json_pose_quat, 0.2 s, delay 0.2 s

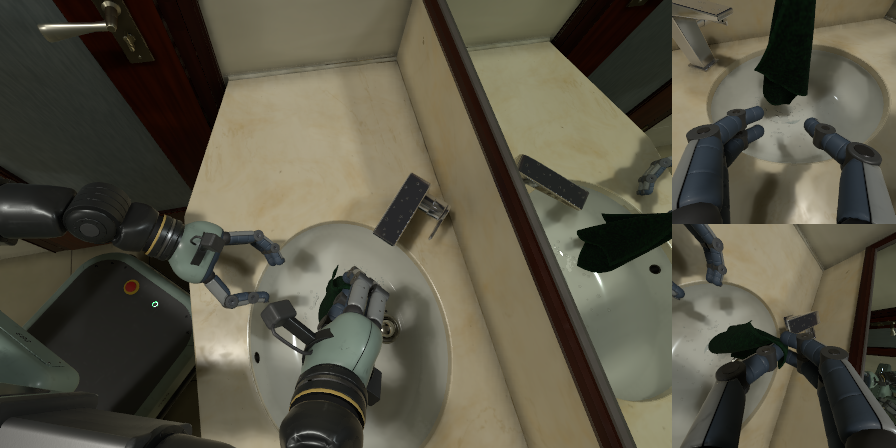R 436 -552 1019, 69 20 -69, 72 -20 66, 0, tips 0 -6 146, 12 4 147, -12 4 147. L 405 -424 873, 26 -79 -56, -95 -32 1, 44, tips 0 31 146, 12 -30 147, -12 -30 147. Camera 346 -554 1451, 32 14 -94, 54 -84 6
{"right": {"position": [0.436, -0.552, 1.019], "rotation": [0.166, 0.690, 0.609, 0.356], "gripper": 0.000, "thumb": [0.000, -0.006, 0.146], "index": [0.012, 0.004, 0.147], "middle": [-0.012, 0.004, 0.147]}, "left": {"position": [0.405, -0.424, 0.873], "rotation": [0.276, 0.718, -0.513, 0.381], "gripper": 0.044, "thumb": [0.000, 0.031, 0.146], "index": [0.012, -0.030, 0.147], "middle": [-0.012, -0.030, 0.147]}}

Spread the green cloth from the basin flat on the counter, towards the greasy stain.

{"right": {"position": [0.437, -0.552, 1.019], "rotation": [0.172, 0.559, 0.732, 0.349], "thumb": [0.000, 0.022, 0.128], "index": [0.012, -0.019, 0.135], "middle": [-0.012, -0.019, 0.135]}, "left": {"position": [0.413, -0.425, 0.878], "rotation": [0.302, 0.682, -0.554, 0.369]}}
